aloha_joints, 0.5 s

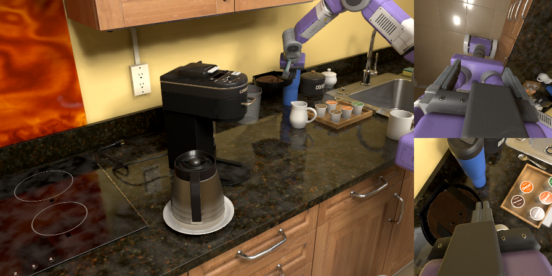R joints 76 26 -7 86 122 -40 -79, -8 -762 193, -49 -42 -76, -65 76 1, 3. L joints -50 11 -2 90 -13 94 48, 297 -6 481, 0 0 -100, 0 -100 0, 94. Torso joints 366. Camera 1112 326 664, -48 -76 -44, -84 55 -4
[-0.864, 0.200, -0.037, 1.567, -0.227, 1.635, 0.842, 1.00, 1.328, 0.452, -0.121, 1.501, 2.137, -0.702, -1.385, 0.04, 0.366]

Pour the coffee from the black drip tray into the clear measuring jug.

[-0.864, 0.200, -0.037, 1.567, -0.227, 1.635, 0.842, 1.00, 1.338, 0.458, -0.119, 1.492, 2.138, -0.683, -1.393, 0.00, 0.367]
